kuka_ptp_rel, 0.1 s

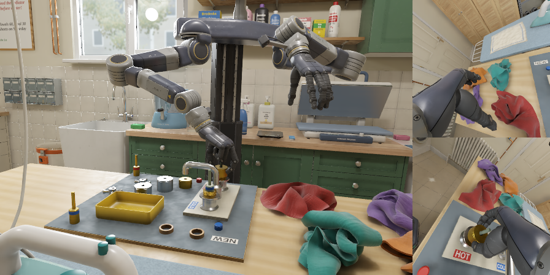R joints 76 72 -119 107 73 -33 -17, 398 -195 91, 0 0 -100, 63 78 0, 37, tips 16 22 124, 24 73 125, 6 74 125, -10 42 56, -22 42 51. L joints 10 82 -73 86 45 -93 68, 546 -16 309, 0 0 -100, -100 0 0, 96, tips 15 12 123, 21 -106 124, 4 -106 125, -13 -107 122, -28 -104 102. Torso joints 720. Base. Camera 1223 -491 352, -94 28 -18, 28 96 3

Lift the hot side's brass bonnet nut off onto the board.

R: PTP_REL {A1 -0.02, A2 0.06, A3 0.00, A4 0.01, A5 0.04, A6 0.03, A7 0.01}
R: GRIP(22.0)
